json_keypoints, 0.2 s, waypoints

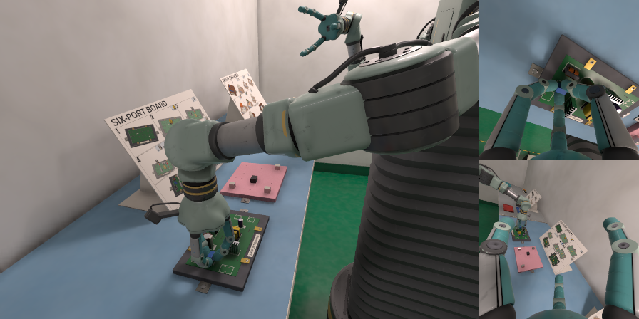R 446 -146 440, 43 90 -7, 90 -43 -6, 142, tips 0 -82 147, 71 41 147, -71 41 147. L 483 532 35, 0 0 -100, 92 -39 0, 8, tips 0 12 147, 10 -6 146, -11 -6 147. Base. Camera 242 839 420, 42 -80 -42, -90 -44 -6
{"right": {"points": [394.0, -254.4, 448.8, 372.7, -111.2, 445.1, 518.4, -181.6, 435.1], "thumb": [0.0, -81.9, 146.7], "index": [70.7, 40.8, 146.7], "middle": [-70.7, 40.8, 146.7]}, "left": {"points": [482.9, 532.0, 154.7, 496.0, 526.6, 34.7, 470.2, 537.5, 34.7], "thumb": [0.0, 12.2, 146.6], "index": [9.6, -5.8, 145.9], "middle": [-11.0, -6.2, 146.5]}, "base": [0.0, 0.0, 0.000]}

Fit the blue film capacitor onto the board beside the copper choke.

{"right": {"points": [393.7, -254.2, 449.0, 372.5, -111.1, 445.2, 518.1, -181.4, 435.3], "thumb": [0.0, -81.8, 146.7]}, "left": {"points": [482.2, 531.1, 152.7, 491.6, 527.6, 32.7, 473.2, 535.4, 32.7], "thumb": [0.0, 7.0, 144.5], "index": [6.4, -3.8, 144.8], "middle": [-4.8, -0.1, 142.6]}, "base": [0.0, -0.1, 0.000]}
